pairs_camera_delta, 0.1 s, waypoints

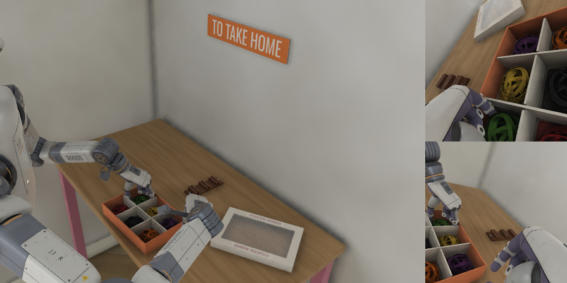R -81 229 1133, -30 60 74, 10 -75 66, 5, tips 15 32 125, 15 62 125, 7 43 74, -10 40 66, -22 39 59. L -255 208 1368, -3 84 53, -100 -4 0, 41, tips 15 -8 124, 15 -83 126, 6 -44 66, -10 -41 59, -22 -41 54. Base. Camera 905, 3 -86 -51

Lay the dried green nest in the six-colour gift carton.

R: position x=-1 y=+0 z=+0 rotation rx=+0.0 ry=+0.3 rz=+0.8 grip=+1 thumb thumb_x=+0 thumb_y=+0 thumb_z=+0 index index_x=-1 index_y=+0 index_z=+0 middle middle_x=+0 middle_y=+0 middle_z=+0 ring ring_x=+0 ring_y=-1 ring_z=-1 little little_x=+0 little_y=+0 little_z=+0 | L: position x=+0 y=-8 z=-5 grip=+4 thumb thumb_x=+0 thumb_y=+3 thumb_z=+0 index index_x=+0 index_y=-3 index_z=+0 middle middle_x=+0 middle_y=+0 middle_z=+0 ring ring_x=+1 ring_y=+0 ring_z=+0 little little_x=+1 little_y=+0 little_z=+0 | base forward=+0 left=+0 turn_left=+0.0
